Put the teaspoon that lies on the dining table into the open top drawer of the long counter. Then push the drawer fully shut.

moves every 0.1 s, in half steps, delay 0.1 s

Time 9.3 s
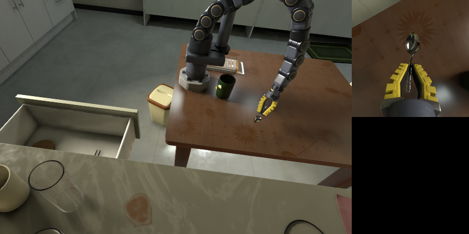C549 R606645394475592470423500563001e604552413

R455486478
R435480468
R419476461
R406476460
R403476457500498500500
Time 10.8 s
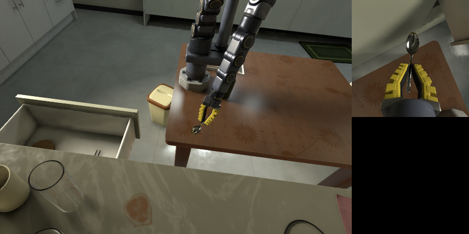C549 R535631364476592470421499561001e562540395

R402488465498498499500e406492471
R399490468e418500478
R396490469e429508482
R396490474e431508485
R394492479
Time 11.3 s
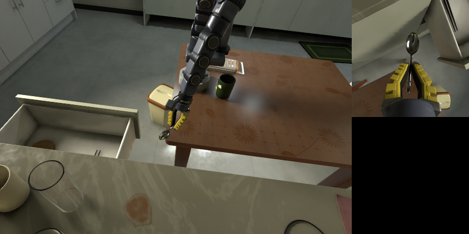C549 R508628355476592469420500560001e540540388

R392492478
R393494483500498500500
R392494485
R392494491
R389492492
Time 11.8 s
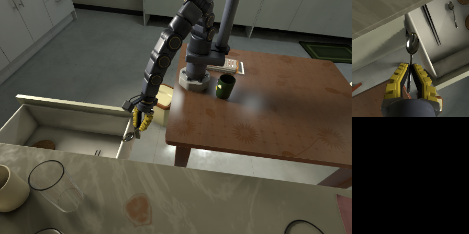C549 R479627351477592470420499560001e518544386

R390494495
R390498499
R389498503498498499500
R390498505
R391498508
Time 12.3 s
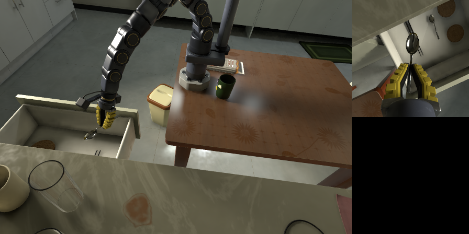C549 R449626351477592469419500559001e491548391

R392500512497500501500
R395502516
R409504517
R427506516
R451506510
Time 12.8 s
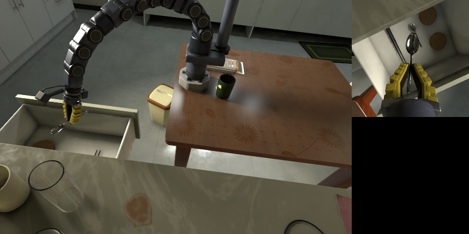C549 R422627355477592469419500559001e465556400

R470506505
R485504505
hold
hold
hold
R501512496
